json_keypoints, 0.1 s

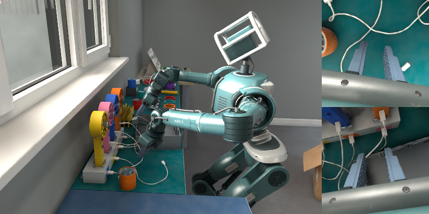R 521 -1 169, 52 -1 -85, -2 -100 0, 32. L 478 251 89, 33 -27 -90, -55 -83 4, 28. Base. Camera 402 1183 631, 1 -94 -34, -100 -2 2
{"right": {"points": [458.3, 0.2, 271.1, 521.8, 24.9, 168.9, 520.6, -26.9, 168.9]}, "left": {"points": [438.0, 282.8, 197.4, 465.0, 230.6, 90.0, 491.3, 270.4, 88.0]}, "base": [0.0, 0.0, 0.000]}

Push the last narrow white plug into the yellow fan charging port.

{"right": {"points": [428.0, -42.6, 281.9, 488.7, -17.8, 178.1, 487.6, -69.5, 178.0]}, "left": {"points": [392.4, 275.4, 191.3, 407.3, 212.0, 87.7, 444.2, 242.2, 85.5]}, "base": [-0.1, 0.0, 0.000]}
